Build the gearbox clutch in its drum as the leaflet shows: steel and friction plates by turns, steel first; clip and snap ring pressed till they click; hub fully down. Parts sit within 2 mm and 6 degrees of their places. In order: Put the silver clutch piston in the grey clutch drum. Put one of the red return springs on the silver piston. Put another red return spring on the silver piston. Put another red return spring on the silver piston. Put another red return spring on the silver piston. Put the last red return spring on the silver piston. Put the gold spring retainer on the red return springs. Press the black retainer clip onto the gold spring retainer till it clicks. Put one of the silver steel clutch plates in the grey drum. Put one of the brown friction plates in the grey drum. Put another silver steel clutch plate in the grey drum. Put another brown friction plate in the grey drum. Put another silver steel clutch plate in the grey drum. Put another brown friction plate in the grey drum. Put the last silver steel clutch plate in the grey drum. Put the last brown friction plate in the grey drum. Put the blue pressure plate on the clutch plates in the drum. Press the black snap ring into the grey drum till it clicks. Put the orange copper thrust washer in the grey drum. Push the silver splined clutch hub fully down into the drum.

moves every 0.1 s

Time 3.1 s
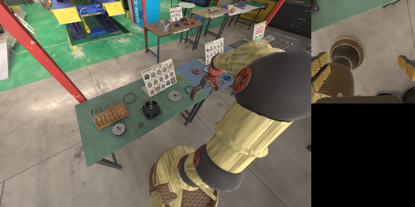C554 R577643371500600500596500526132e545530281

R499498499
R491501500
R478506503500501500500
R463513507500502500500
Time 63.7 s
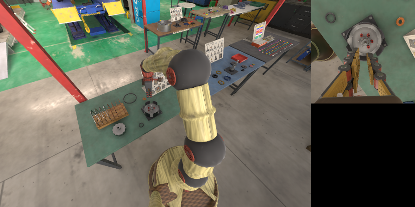C554 R484660394499600501494499600015e520542307

R546468513
R557487516499499500500
R563499518
R564500518
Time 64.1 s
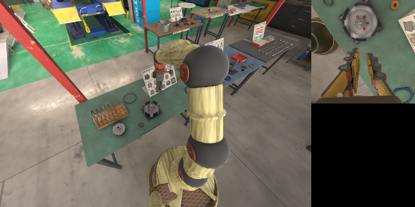C554 R506652400499600500493500600015e528540307

R564499517
R564498517
R563499517
R563500517
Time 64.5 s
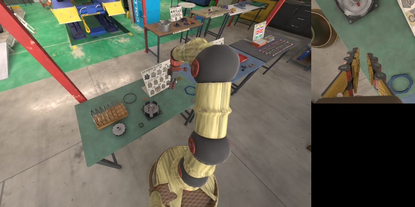C554 R532652408498600500493500600015e536542311

R563500518
R563499518500499498500
R563499517
R563500517
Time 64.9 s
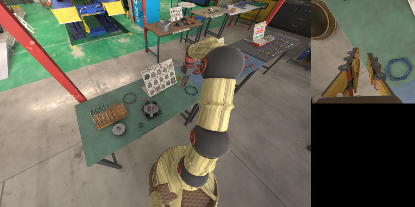C554 R558652415499600499492501600015e546546318

R562500517
R562500517
R560503517
R556512515
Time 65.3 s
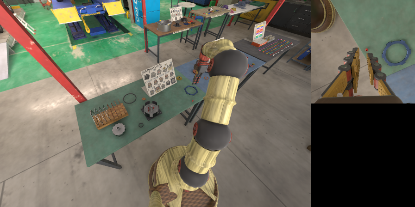C554 R584653423499600499492501600015e557553326

R542530511
R528548507
R515560503
R509562501501499499500
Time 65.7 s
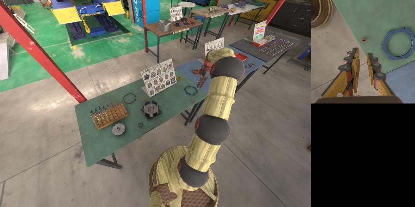C554 R597671427499600499492501600015e564564335

R505563499
R504562499
R501561499
R500555499
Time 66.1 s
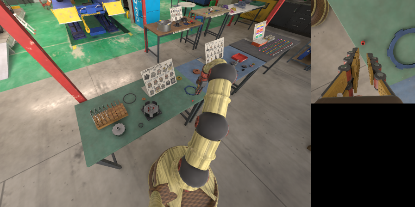C554 R600698428500600499491501600015e568576342

R499544498
R499531498
R498516498
hold
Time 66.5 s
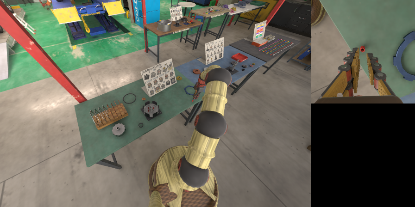C554 R600713427500600499491501600015e570583346

hold
hold
hold
hold
R499498499
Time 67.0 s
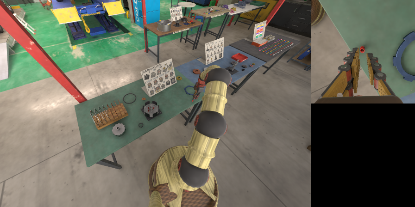C554 R600713427500600500491500600015e570583346

R498498499
hold
hold
hold
R498510497500500500513
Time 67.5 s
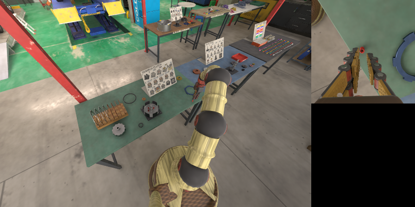C554 R599713428500600500491500600015e570583346

R497521496
R497524496500499501500
R499515499
R499507498501500500500
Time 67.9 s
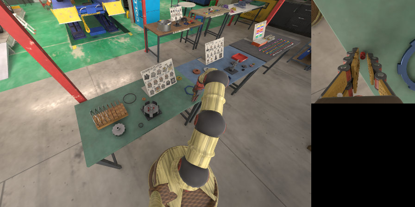C554 R599721427499600499490501600018e570588348

hold
hold
R499498499
hold
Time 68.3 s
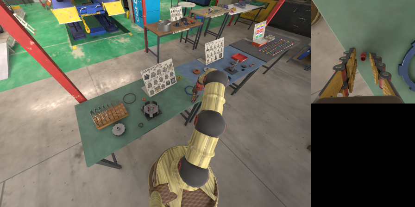C554 R598722427500600500490500600028e570588348

hold
hold
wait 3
R499498498
hold
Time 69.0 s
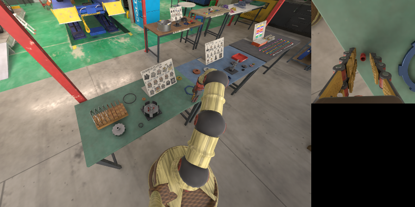C554 R598722427500600500490500600028e570588348

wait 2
R500497499500500500472
hold
R500498499
hold
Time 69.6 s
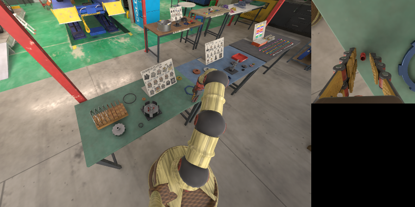C554 R599722427499600500490500600025e570588348

hold
hold
hold
hold
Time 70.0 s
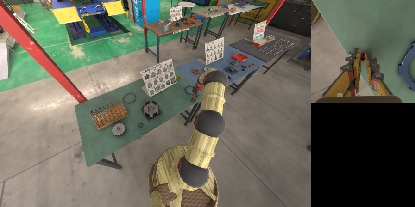C554 R599722427499600500490500600009e570588348

hold
hold
R500492498
R498485497
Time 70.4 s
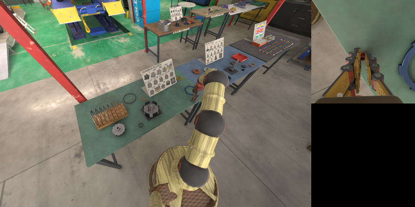C554 R599721427499600500490500600009e570588348

R487473491500497500500
R473467483500493500500
R460469476500490499500
R451477471499488500500
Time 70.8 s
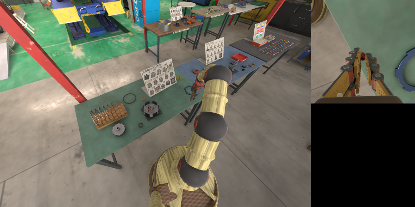C554 R589710421500600501482499598009e563575341

R447485469499486500500
R448488469499486501500
R447490469499485501500
R446490471499484501500
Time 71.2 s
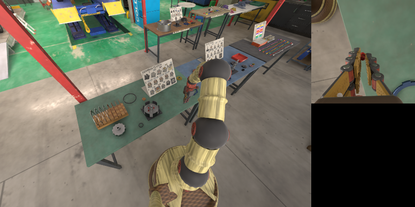C554 R567705408500600500462500593009e552564333

R444490474500484501500
R443490475499484501500
R442490478499483500500
R441490481499483500500
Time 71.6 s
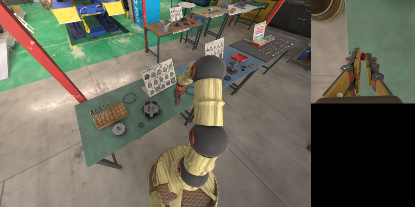C554 R543702399501600500441500581009e540556326

R440490483500483501500
R440490485500484501500
R440490487499485501500
R440491490499485501500
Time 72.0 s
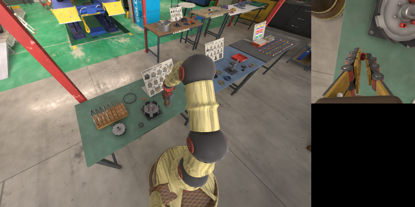C554 R518698392502600500424501565009e529553321

R439492492499486502500
R439495492500487501500
R442502492500489501500
R449510493500491501500
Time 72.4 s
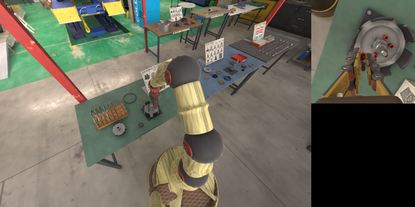C554 R493697389502600500413502549009e517553319

R469523496500494502500
R490531499
R501522500
R502507500
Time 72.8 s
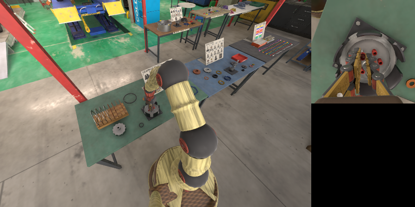C554 R485707388500600500410501544009e512559323

R501498499
hold
hold
hold
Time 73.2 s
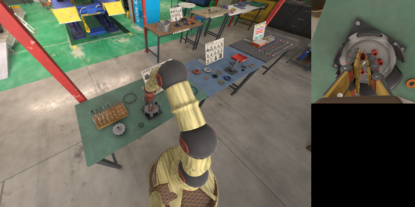C554 R485707388500600500410500545009e512559324

R502499501
R503500501
hold
R502499500
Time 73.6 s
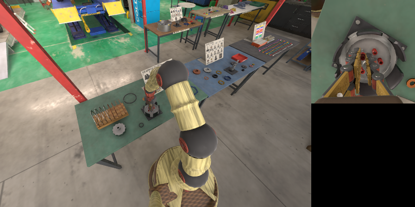C554 R485708388500600500410500545009e512560324

hold
hold
R501503499
R502508499
R502510499
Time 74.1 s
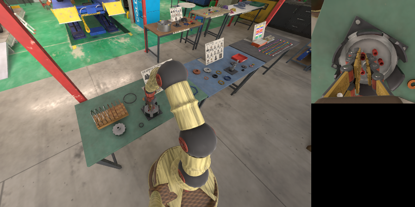C554 R486710388500600500410500545009e512561325

R501509499
R501508499
R501507499
R502506499
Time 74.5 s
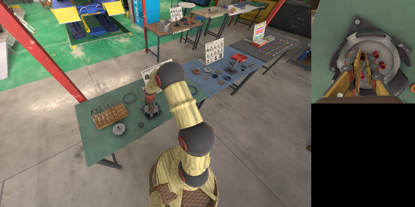C554 R486714388500600500410500545009e511563327

R502505499
R501503499
hold
hold
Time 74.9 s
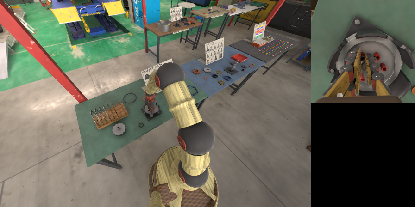C554 R486716388500600500410500545009e510564328

R501499499500500500514
R501499499500500500506
hold
hold
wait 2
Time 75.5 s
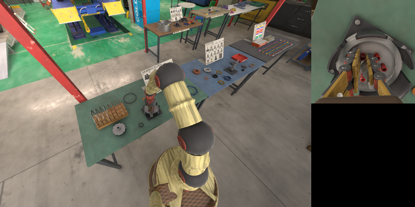C554 R486716388500600500411500545015e510564328

hold
hold
R502494500
R501486500
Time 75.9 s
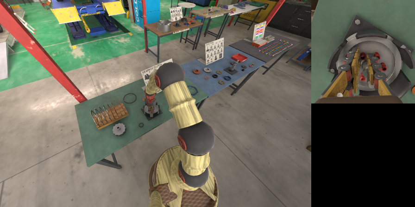C554 R486715388500600500411500545015e511564327

R501476500
R501467499
R502460499
R501457499
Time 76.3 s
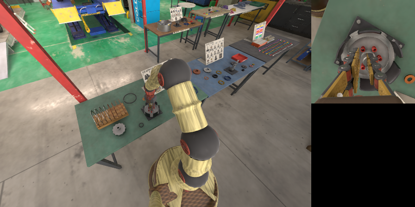C554 R486701388500600501410500545015e513557321

R501460500
R501468500
R501479500
hold
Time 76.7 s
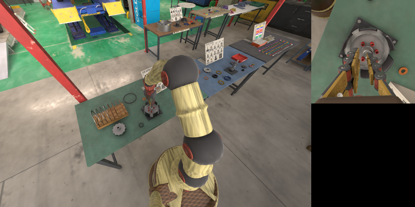C554 R485689389500600500410500545015e516551315

hold
hold
R502498499
hold
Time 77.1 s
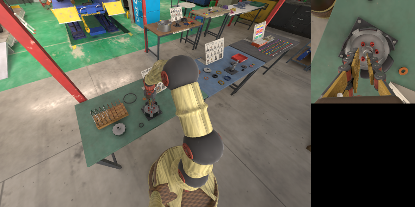C554 R486689388500600500410500545015e516551315

hold
R502497498
hold
R502498498
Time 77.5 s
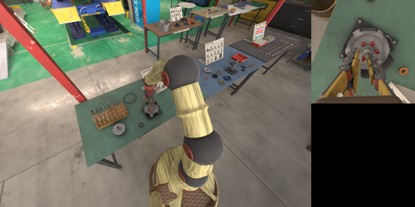C554 R486689388500600500410500545015e516550315

hold
hold
hold
B502498500
B505494500
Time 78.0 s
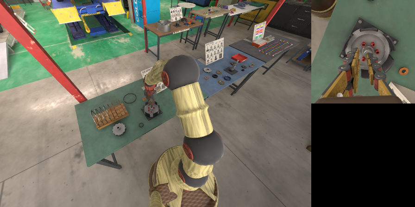C554 R486689388500600500410500545015e516550315

B509489500
B513484500
Re496500507 B518479500
B522474500
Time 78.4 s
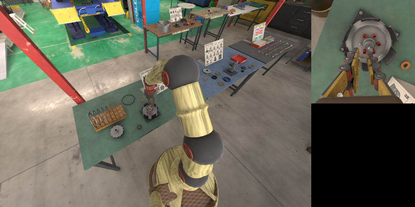C554 R487689389500600500410500545015e516550316

B526470500
B529466500
B532462500
B534459500
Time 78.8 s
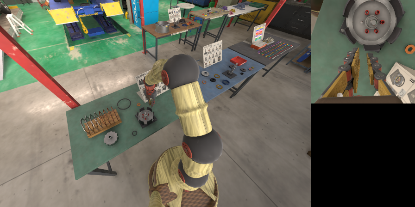C554 R486689389500600500410500545015e516550316

B536456500
B539454500
B540453500
B541452500
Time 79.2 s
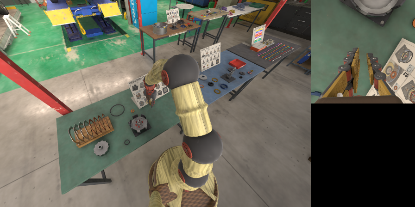C554 R486689388500600500410500545015e516550316

B541451500
B541450500
B541451500
B540453500
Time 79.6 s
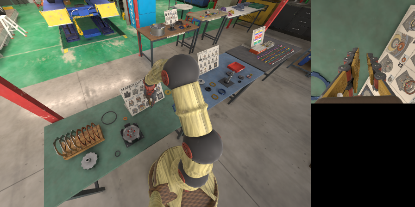C554 R486689388500600500410500545015e516550315

B539455500
B537457500
B534459500
B531462500
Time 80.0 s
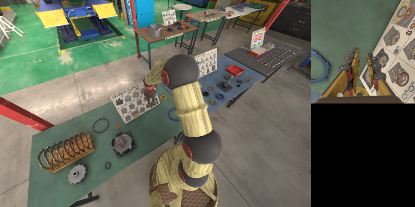C554 R486689388500600500410500545015e516550314

B528466500
B525470500
B521475500
B518480500
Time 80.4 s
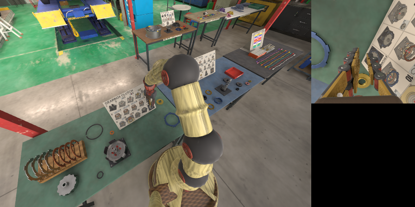C554 R486689387500600500410500545015e515550314

B514484500
B509489500
B504494500
hold
